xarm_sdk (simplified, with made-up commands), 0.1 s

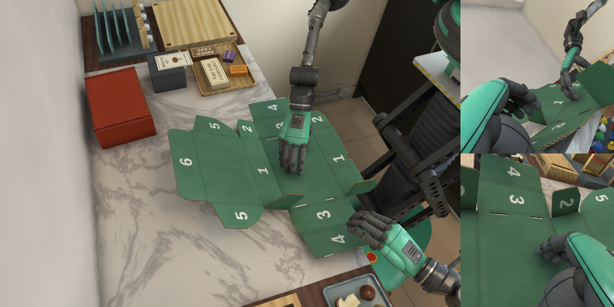R 431 -19 18, -12 14 -98, 61 79 4, 89, tips 15 -5 124, 21 99 125, 4 99 125, -12 99 122, -27 97 106. L 401 237 51, 36 -68 -64, -30 56 -77, 57, tips 16 -10 124, 20 -83 125, 4 -83 125, -12 -83 121, -27 -86 109. Base. Camera 795 482 779, -18 -59 -79, -96 29 0
right.set_servo_cartesian([431.2, -18.9, 17.9, 177.8, -10.8, 142.6])
right.set_gripper_position(788)
right.move_thumb(15.0, -5.1, 124.3)
right.move_index(21.0, 98.6, 125.5)
right.move_middle(3.8, 99.2, 125.3)
right.move_ring(-12.4, 99.3, 121.6)
right.move_little(-27.3, 97.5, 105.9)
left.set_servo_cartesian([401.1, 236.5, 51.5, -129.5, 0.0, -152.2])
left.set_gripper_position(508)
left.move_thumb(15.8, -10.3, 124.2)
left.move_index(20.4, -82.8, 125.5)
left.move_middle(3.8, -82.6, 125.3)
left.move_ring(-12.2, -83.5, 121.4)
left.move_little(-27.4, -85.6, 109.3)
base.move(0.0, 0.0, 0.0)

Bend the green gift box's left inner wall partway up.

right.set_servo_cartesian([429.6, -20.6, 4.7, 178.8, -11.2, 142.4])
right.set_gripper_position(760)
right.move_thumb(13.0, -0.9, 125.0)
right.move_index(21.0, 98.9, 125.4)
right.move_middle(2.1, 102.1, 126.3)
right.move_ring(-12.4, 98.7, 121.6)
right.move_little(-28.2, 99.5, 104.7)
left.set_servo_cartesian([403.0, 218.2, 90.1, -131.7, 0.1, -157.5])
left.set_gripper_position(501)
left.move_thumb(15.3, -11.6, 124.2)
left.move_index(20.8, -83.1, 125.5)
left.move_middle(4.1, -82.3, 125.7)
left.move_ring(-12.2, -83.6, 121.4)
left.move_little(-27.4, -85.7, 109.2)
base.move(-0.1, 0.0, 0.0)
